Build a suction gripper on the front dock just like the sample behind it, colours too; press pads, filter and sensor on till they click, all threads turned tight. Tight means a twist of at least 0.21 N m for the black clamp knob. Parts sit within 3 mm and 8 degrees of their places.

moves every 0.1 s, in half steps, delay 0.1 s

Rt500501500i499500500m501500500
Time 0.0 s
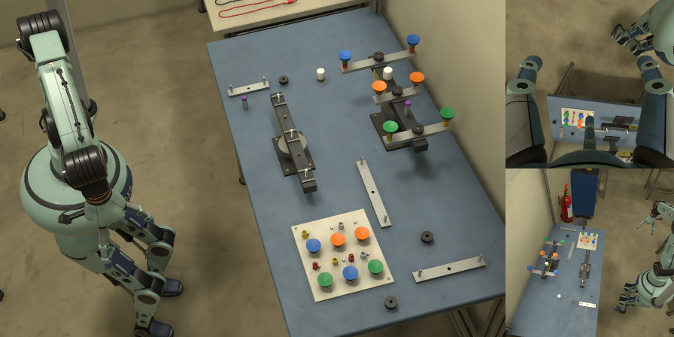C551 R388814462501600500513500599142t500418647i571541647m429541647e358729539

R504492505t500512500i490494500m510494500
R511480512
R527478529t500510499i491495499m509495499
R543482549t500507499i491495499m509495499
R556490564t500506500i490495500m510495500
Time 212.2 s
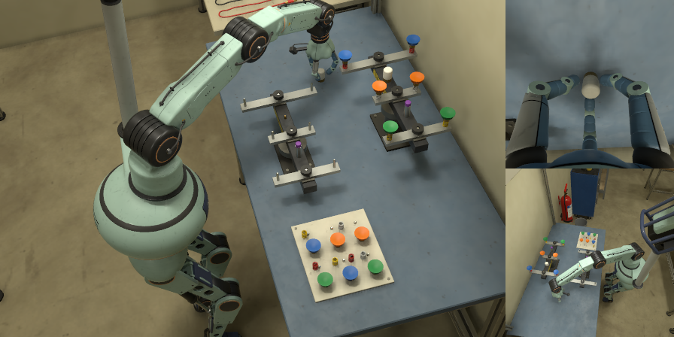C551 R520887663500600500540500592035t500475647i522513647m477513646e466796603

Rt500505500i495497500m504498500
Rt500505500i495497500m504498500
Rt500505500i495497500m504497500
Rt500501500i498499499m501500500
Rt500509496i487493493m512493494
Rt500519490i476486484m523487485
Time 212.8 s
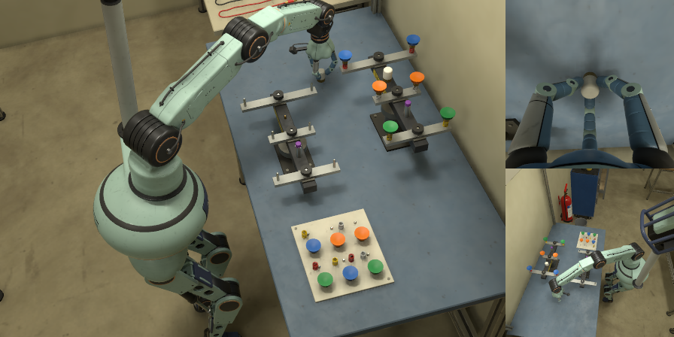C551 R520887663500600500540500592025t500481647i517510648m481511647e466796602

Rt500525485i469482477m531482478
R500496500i470483478m530483479
R500478500
R497456498500498500500
R493432488500494500500
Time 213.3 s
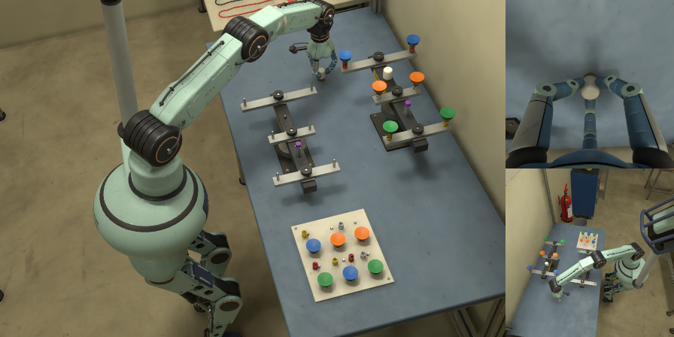C551 R520886663500600500540500592021t500483646i516509646m483511646e465795602

R487414475500490500500
R477408454500488500500
R465412432500486500500
R456424413499486502500
R451442402499486502500t500522487i469485478m529481479
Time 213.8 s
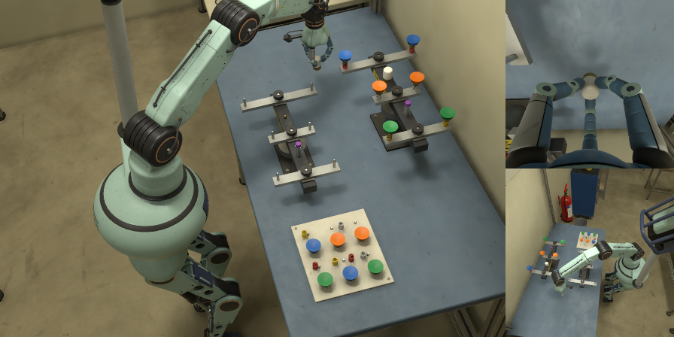C551 R515864653501600501531499595021t500483645i516508646m483511646e460771593

R446458394499486502500
R443470392499486502500
R444480391499486502500
R444486391497486501500
R442494390497488501500
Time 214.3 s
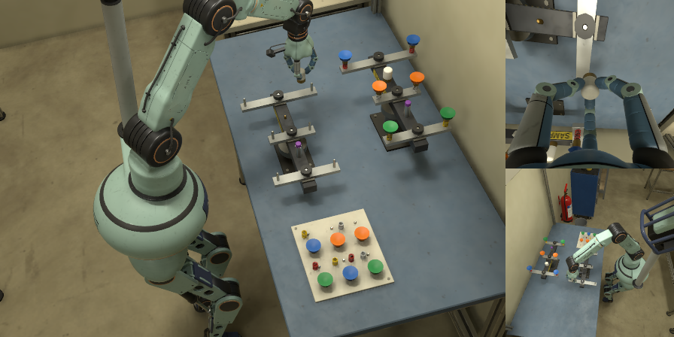C551 R501854625501600502518498598021t500483645i516509646m483510646e448746573

R445504393498488503500
R457528418498488503500
R475546451499490502500
R488542478
R497526493t500520489i472487481m526484482
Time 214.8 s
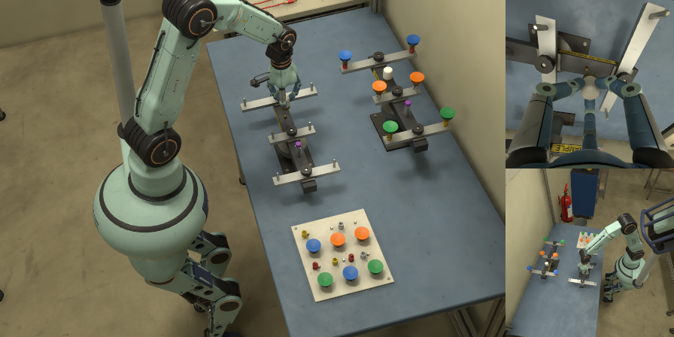C551 R488858602500600501507499600021t500483645i515509646m483510646e440737561

R499512497t500517491i475488484m524485485
R500504500t500515493i477490487m521487487
hold
hold
hold
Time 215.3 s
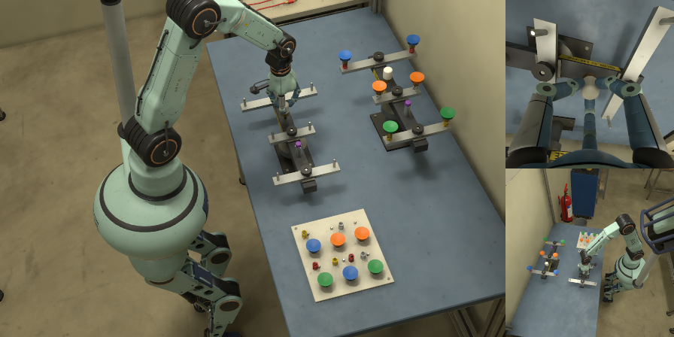C551 R488862601500600501507499600021t500483646i515509646m482510646e441738562

R501502498498500499500
R501506498
R500508500
R500508500
R500508500
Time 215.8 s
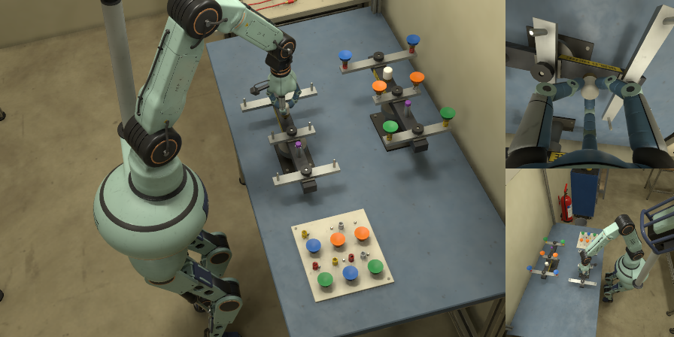C551 R488863601500600500507500600021t500483646i515509646m482510646e442738562

R500510500
R500510500
R500508500
R500508500
R500510500
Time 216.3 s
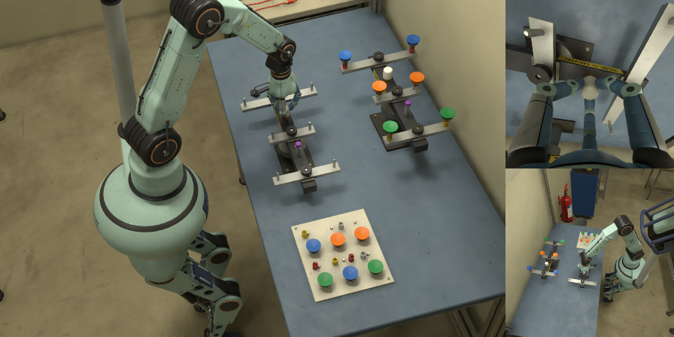C551 R488866601500600500507500600021t500483646i515509646m482510646e443739563

R500510500
R502508501
R502510501t500518490i475488484m525486484
R500512500t500520489i472487482m528484482
R500514500t500523487i470485479m530483479
R500516500
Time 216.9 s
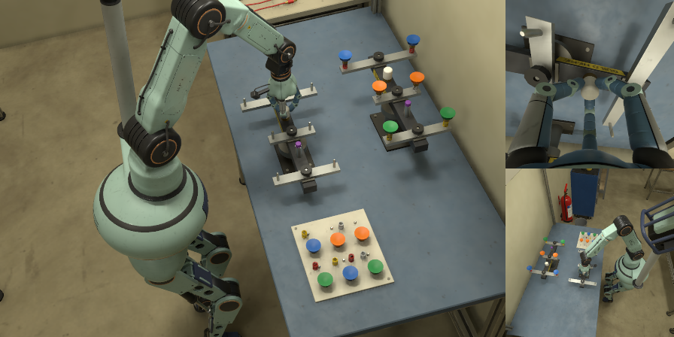C551 R488867600500600500507500600021t500483645i515509646m482510646e444740564

R500518500i471483479
R502520501m529483480
R502500501
R502500501
hold
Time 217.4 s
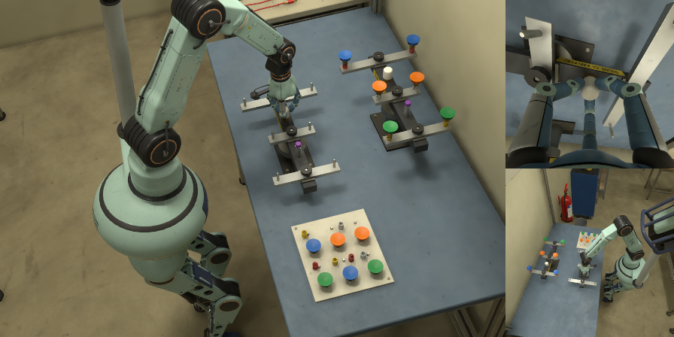C551 R488867600500600500507500600020t500483645i515508646m482510645e444740564

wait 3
R502500501
R502498501
hold
hold
Rt500512494i484491491m516491492
Rt500500499i499500500m501500500
Rt500498500i502501500m498501500
Rt500496500i503502500m497502500
Rt500492500i508505500m493504500
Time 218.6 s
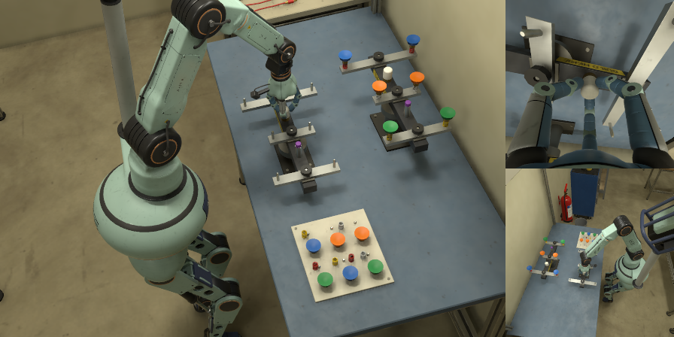C551 R488867601500600500507500600024t500481646i517509646m481511646e444740564

Rt500490500i508506500m493504500
Rt500494500i506504500m496502500
hold
Rt500500501m500500501
hold
hold
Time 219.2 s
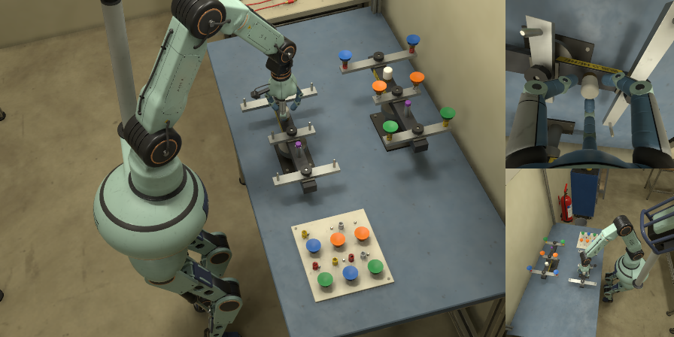C551 R488867601500600500507500600042t500471647i525515646m474514647e444740564

R500498500
R500488500
R500470500
R501454487
R505444458500502500500
R510450425499506502500
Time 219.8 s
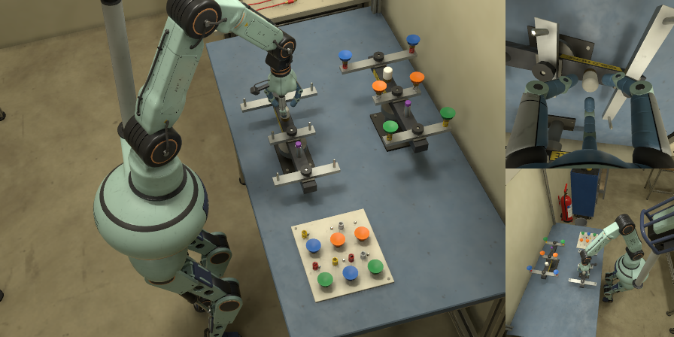C551 R488861600500600500507500600042t500471647i525515646m474514647e441737561

R513468399499506502500
R515484384499506502500
R517494378497508501500
R516498379498508499500
R516500379498506499500
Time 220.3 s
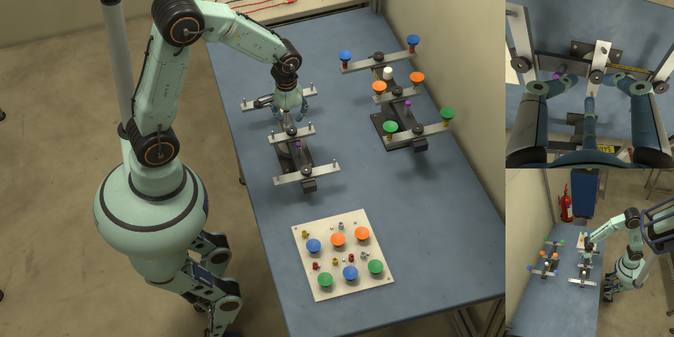C551 R492853573500600501513499599042t500471647i525515646m474514647e434732549

R515500377497506501500
R515500377497508501500
R515502377497508501500
R515502377497506501500
R517502378497506501500
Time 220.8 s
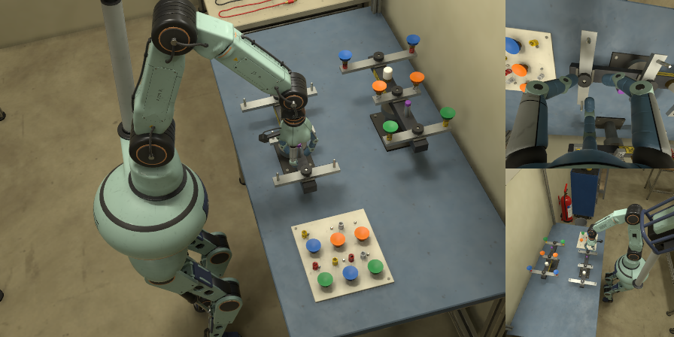C551 R496853540500600501519499598042t500471647i525515646m474514647e433731540

R516506375497508501500
R515510377497508501500
R514514378497506498500
R516520379497506498500
R514528381497506501500
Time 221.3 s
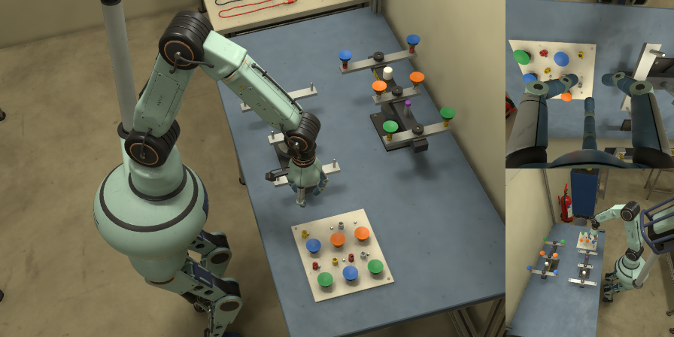C551 R500854507500600501526499597042t500471647i525515646m474514647e441734530

R514542385497508501500
R514558393497508501500
R511570417498506499500
R506574449498504499500
R502564478498504499500
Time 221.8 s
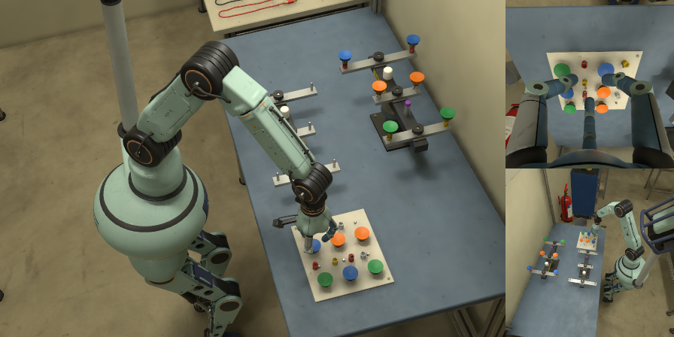C551 R504867479500600501531499595042t500471647i525515646m474514647e453744515

R502544494
R500524500
hold
hold
hold
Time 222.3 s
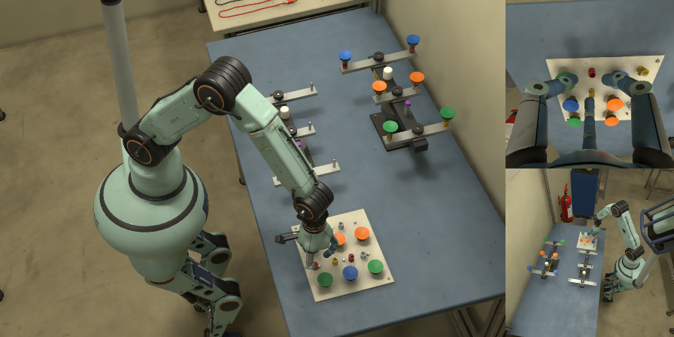C551 R504877476500600501533500594042t500471647i525515646m474514647e458750510

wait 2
R500506500t500506500i496498501m505497500
R499514502
R500520504i496498500m505498500
R500524504t500503499i497498499m504498499
R501526503t500500499m501500500
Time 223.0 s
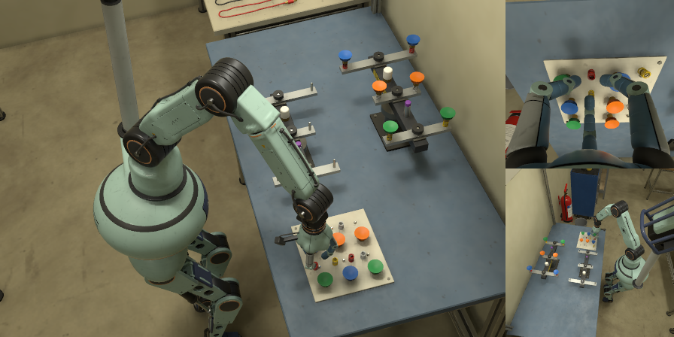C551 R504879477500600500533500594033t500477647i522513647m479512647e459751510

R499526502498502499500t500499500
R499526502t500499500
R499526502500500500500
R500522500
R500516500
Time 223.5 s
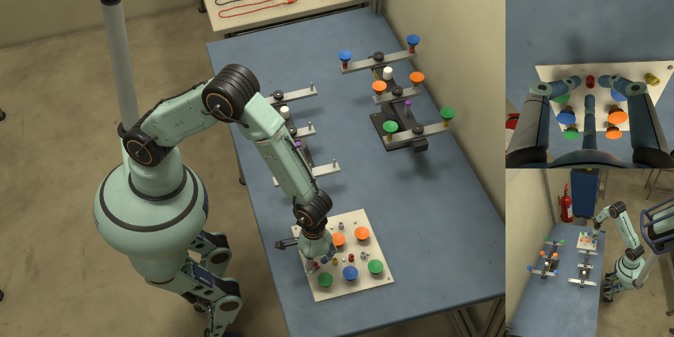C551 R504886477500600500534500594031t500477646i521512646m480512647e463755508

R500510500
R500506500
hold
hold
hold
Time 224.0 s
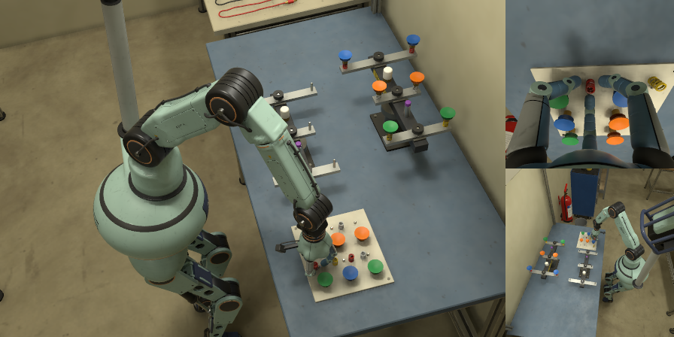C551 R504889477500600500534500594031t500477646i521512646m480512647e464756507

Rt500504501i496498501m505497500
hold
Rt500505500i496498500
Rt500506500i495497500m505497500
Rt500506500i495497500m505497500
Rt500505500i495497500m505497500
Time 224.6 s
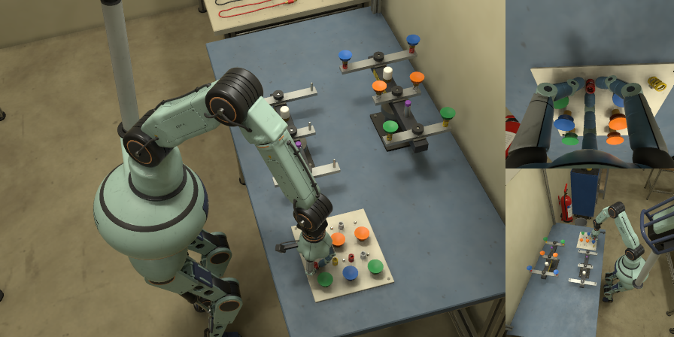C551 R504889477500600500534500594018t500484647i515509647m486508647e464756507

Rt500506500i495497500m505497500
Rt500502499i497498498m503498498
Rt500506496i492496495m508495495
R502502501t500509494i488493492m512493492
R502490501t500510495i487493493m513493492
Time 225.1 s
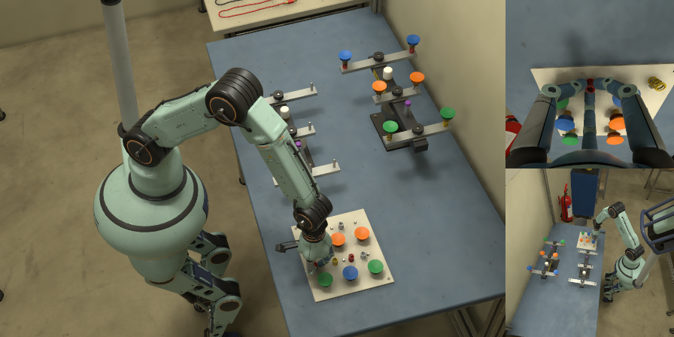C551 R504889477500600500534500594011t500487647i512507647m489506647e464756507

R500468500
R499442509500496500500
R501420524500494500500
R504410550500492500500
R505412577500490500500
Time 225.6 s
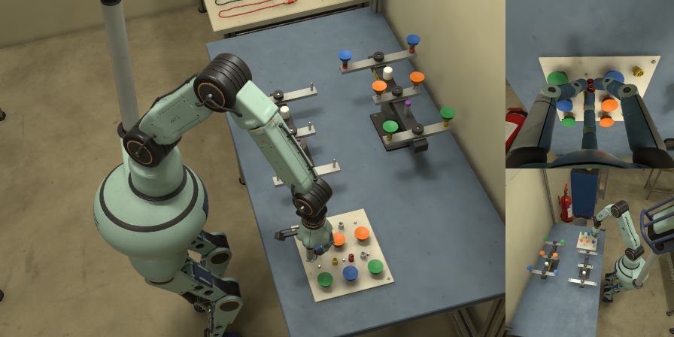C551 R504875481501600500531500595010t500488646i512507646m489506646e458749512

R506424599502488501500
R508438614502488501500
R506454620502488501500
R507462626502488501500
R506470627502490501500
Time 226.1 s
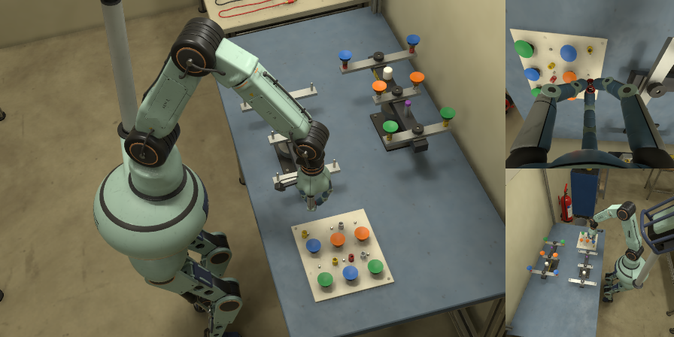C551 R505858510500600499520500598010t500488646i512507646m489506646e446737529

R507476630502490501500
R507482630502488501500
R507486633502488501500
R507490633503490499500
R509492631503490499500
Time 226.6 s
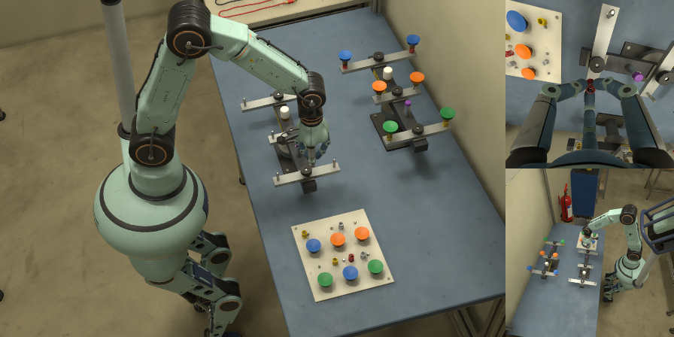C551 R507852545500600499510501599010t500488646i512507646m489506646e441734541

R509494631503488499500
R507498633503488502500
R506500635503488502500
R506500635503490499500
R506500635503490499500
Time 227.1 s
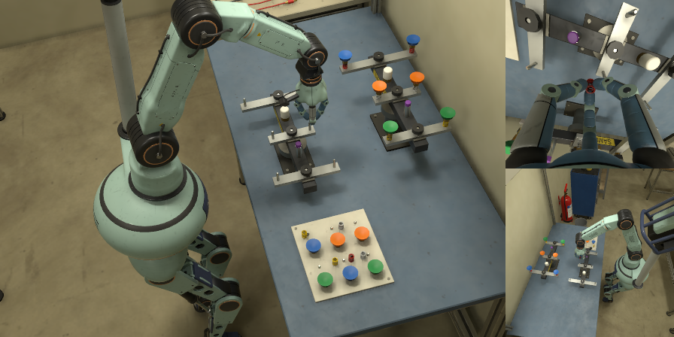C551 R508850580500600499499501600010t500488646i512507646m489506646e444737552

R507502633503488499500
R509504634503488499500i488492493m513495493
R507504633502488501500
R505510618502490501500
R504520593503492499500
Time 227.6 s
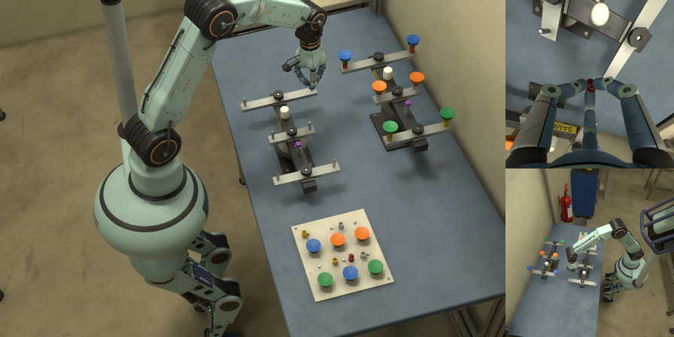C551 R510850615499600499489501599010t500488646i512507646m490506646e450745568

R503526559503494499500
R500526526
R500520507
hold
hold
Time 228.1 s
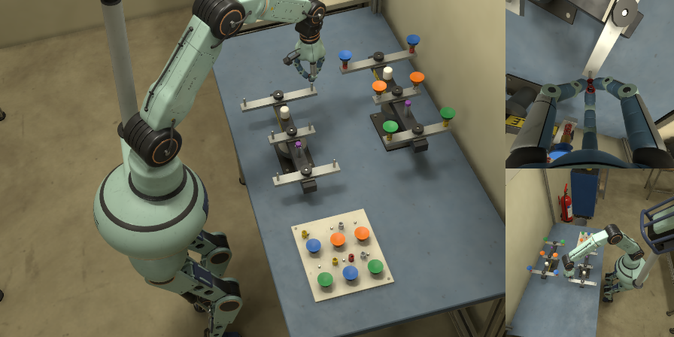C551 R510856626500600500485500599010t500488646i512507646m490507646e454752576

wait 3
R500502500
R502506501
R502510501i487494493m512493493
R502510501
R500510500
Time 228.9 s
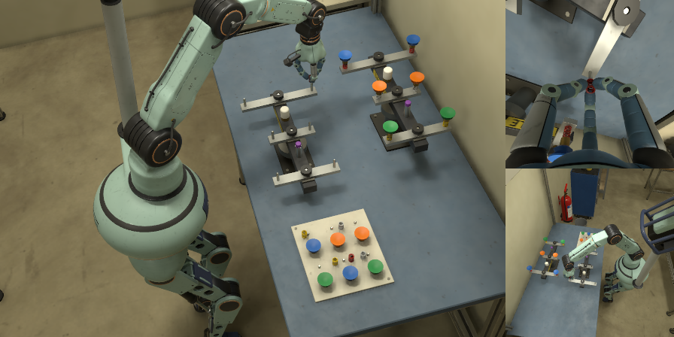C551 R511857626500600500485500599010t500488646i512507646m489506646e455752576

R500510500
R500510500
R500510500
R500510500
R500510500
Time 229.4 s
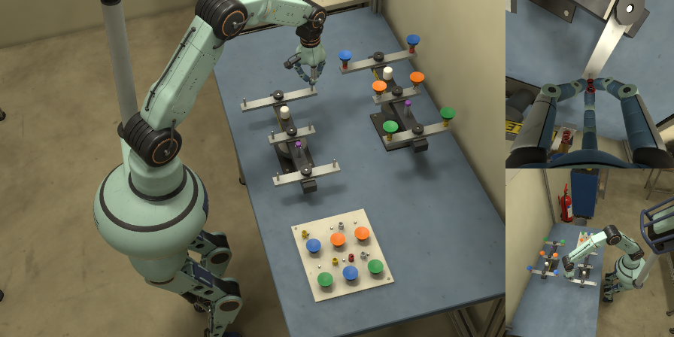C551 R511860626500600500485500599010t500488646i512507646m489506646e455753577

R500510500
R498510499
R498510499
R500510500
R501510498
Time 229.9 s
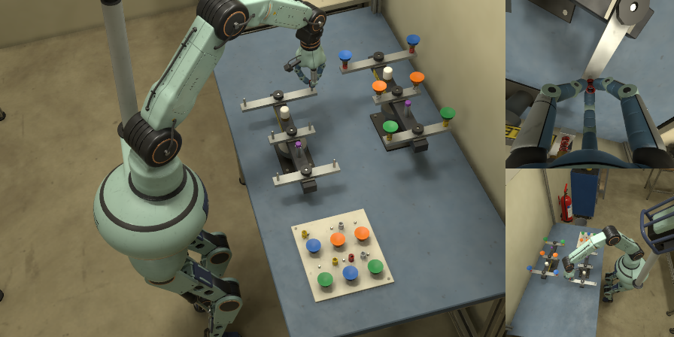C551 R511863626500600500485500599010t500488646i512507646m489506646e456754578

R501510498
R500510500i488492493m513495493
R500510500
R500510500
R498510499
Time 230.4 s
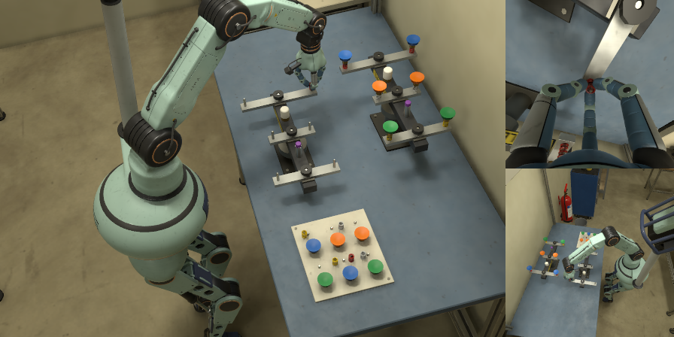C551 R511865626500600500485500599010t500488646i512507646m489507646e457755578

R498508499
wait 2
R500500500
hold
Rt500504498i493497497m507497497
Rt500501500i499500500m500500501
